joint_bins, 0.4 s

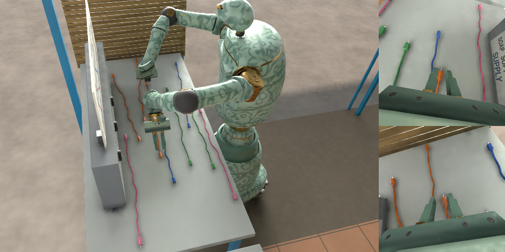R joints 111 9 -127 87 -129 113 -62, 521 -182 61, 10 -64 -76, -99 -16 0, 30. L joints 116 33 -134 106 -130 113 -50, 447 325 58, -11 63 -77, 99 16 -1, 20. Torso joints 296. Base. Camera 419 1273 1157, -7 -70 -71, -100 7 3

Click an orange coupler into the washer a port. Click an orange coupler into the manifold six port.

113 126 125 120 124 121 137 70 112 125 127 120 122 117 136 46 128 128 128 128
